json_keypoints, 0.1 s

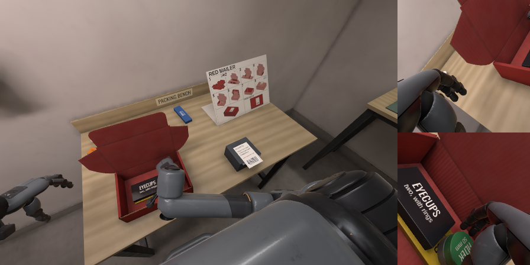R 412 -33 50, 4 -21 -98, 98 21 0, 72, tips 17 2 124, 28 91 125, 6 91 125, -17 91 121. L 433 320 152, 0 1 -100, -90 43 0, 82, tips 16 2 123, 28 -95 125, 6 -96 125, -17 -96 121. Base. Head -24 50. Camera 120 -31 652, 59 -26 -77, -41 -91 0
{"right": {"points": [407.3, -7.4, 167.5, 367.3, -42.2, 50.4, 457.3, -23.2, 50.2], "thumb": [16.9, 2.1, 123.7], "index": [27.6, 90.7, 125.0], "middle": [5.6, 90.6, 125.1], "ring": [-16.5, 91.1, 121.4]}, "left": {"points": [432.1, 318.4, 271.7, 386.7, 341.4, 151.8, 478.4, 297.6, 151.7], "thumb": [16.3, 2.4, 123.5], "index": [28.0, -95.4, 124.7], "middle": [5.6, -96.0, 124.7], "ring": [-17.0, -96.4, 120.8]}, "base": [0.0, 0.0, 0.000], "head": [-0.420, 0.871]}

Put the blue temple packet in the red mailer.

{"right": {"points": [407.1, -7.8, 173.4, 366.8, -42.6, 56.3, 457.5, -23.6, 56.1], "thumb": [17.1, 2.2, 123.8], "index": [27.6, 90.3, 124.9], "middle": [5.6, 90.8, 125.1], "ring": [-16.2, 91.4, 121.4]}, "left": {"points": [432.1, 318.3, 271.8, 386.7, 341.3, 151.8, 478.4, 297.5, 151.7], "thumb": [17.1, 2.3, 123.5], "index": [28.2, -95.4, 124.7], "middle": [5.6, -95.8, 124.7], "ring": [-17.4, -96.2, 120.8]}, "head": [-0.417, 0.871]}
